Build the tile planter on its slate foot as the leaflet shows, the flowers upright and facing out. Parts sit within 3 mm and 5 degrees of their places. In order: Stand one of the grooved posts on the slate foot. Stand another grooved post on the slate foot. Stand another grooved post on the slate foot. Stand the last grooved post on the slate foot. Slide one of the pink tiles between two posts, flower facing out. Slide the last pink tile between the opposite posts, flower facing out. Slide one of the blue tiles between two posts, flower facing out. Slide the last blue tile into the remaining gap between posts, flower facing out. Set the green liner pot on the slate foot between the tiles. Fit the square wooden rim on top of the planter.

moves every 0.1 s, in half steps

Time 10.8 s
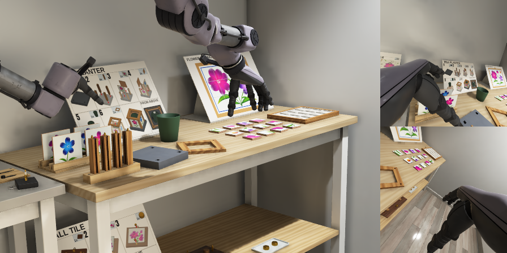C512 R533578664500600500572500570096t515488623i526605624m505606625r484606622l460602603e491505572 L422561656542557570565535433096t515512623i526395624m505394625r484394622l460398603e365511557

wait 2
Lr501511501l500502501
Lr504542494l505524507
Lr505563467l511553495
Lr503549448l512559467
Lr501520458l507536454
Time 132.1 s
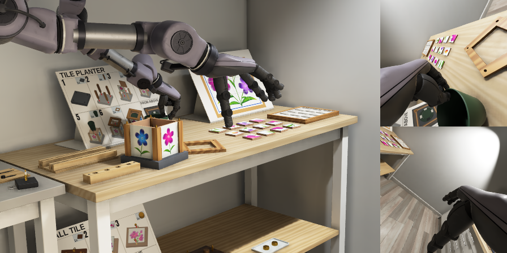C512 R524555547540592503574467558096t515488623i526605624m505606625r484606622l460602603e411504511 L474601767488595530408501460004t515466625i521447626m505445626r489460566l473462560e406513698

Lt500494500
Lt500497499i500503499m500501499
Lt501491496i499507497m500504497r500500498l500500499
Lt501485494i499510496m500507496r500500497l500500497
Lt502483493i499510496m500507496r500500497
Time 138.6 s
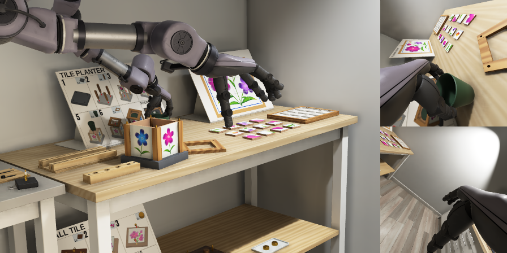C512 R524555547540592503574467558096t515488623i526605624m505606625r484606622l460602603e411504511 L464601763476594523430500428080t515500624i525404625m505405625r489460566l473462560e402513694

Lt500491501i500504501m500503500r500500499l500500499
Lt501483501i499508501m500506500r500500497l500500497
Lt501480500i499509501m500508500
Lt501482500m500509500r500500497l500500497
Lt501482500i499510501m500510500r500500497l500500498
Ll500500498
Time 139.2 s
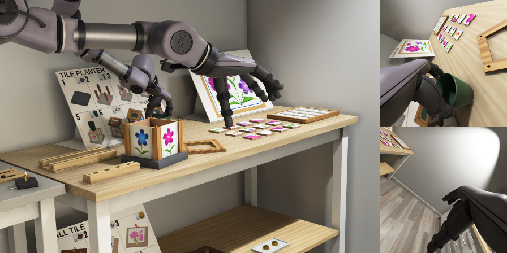C512 R524555547540592503574467558096t515488623i526605624m505606625r484606622l460602603e411504511 L464601763476594523430500428077t515497625i525405626m505405625r489460562l473462556e402513694

Lr500500497l500500498
hold
L500498500m500509500r500499497l500499498
L500488500
L500472500
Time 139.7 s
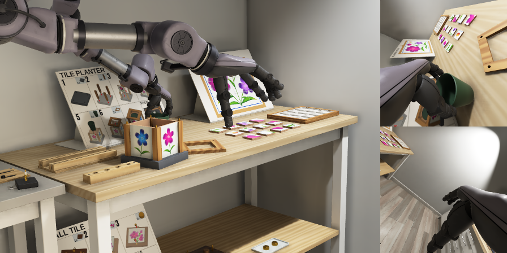C512 R524555547540592503574467558096t515488623i526605624m505606625r484606622l460602603e411504511 L464600763476594523430500428077t515497625i525406626m505405625r488459557l473461553e401513694

L501450496r500499499l500499498
L500430490500502500500
L501416471500508500500
L504404450500514500500
L504410427500518502500
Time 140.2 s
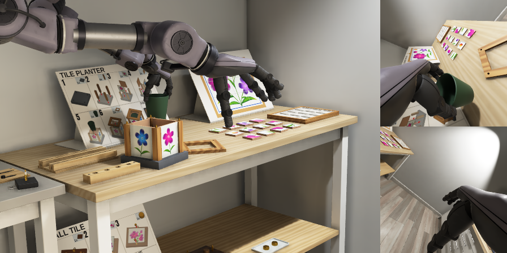C512 R524555547539592503574466558096t515488623i526605624m505606625r484606622l460602603e411504510 L465579755478594525426500433077t515497625i525406626m505405625r488458556l472461551e388501702

L504422410498522501500
L503436396498526500500
L501444387498530500500
L500456385498530500500
L499462380500532500500
